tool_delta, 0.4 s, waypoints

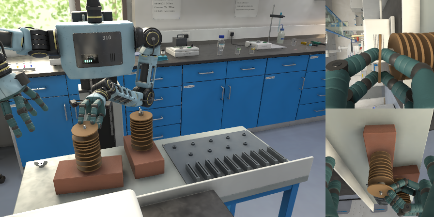R -363 310 653, 38 93 5, -14 0 99, 112, tips 19 -66 131, 19 66 131, -19 66 131, -19 -66 131. L -227 348 703, -3 15 -99, 0 99 15, 0, tips 18 7 130, 19 -6 130, -19 -7 131, -19 7 131. Base. Camera 534, 0 39 92, 100 0 0

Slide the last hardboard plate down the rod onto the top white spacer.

R500500500500500500500t500500500i500500500m500500500r500500500 L501499501484500500500t500486493i500522487m500522487r500478487 B500500500
